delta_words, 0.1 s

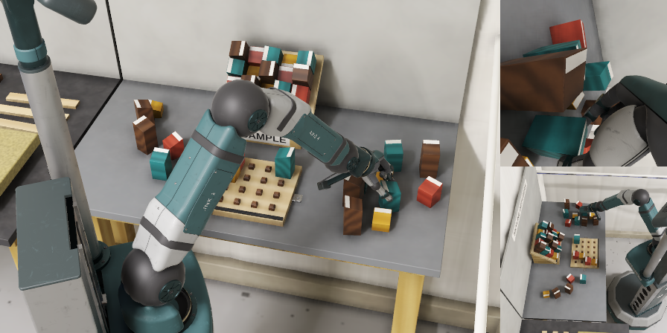R 271 1209 1273, 55 82 -13, 23 0 97, 26, tips 15 18 124, 15 75 126, 7 44 74. Base. Camera 1270, -3 66 75, 100 4 0

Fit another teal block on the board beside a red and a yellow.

R right 0 tipaway 0 close 3t500502500i501497500m500500498
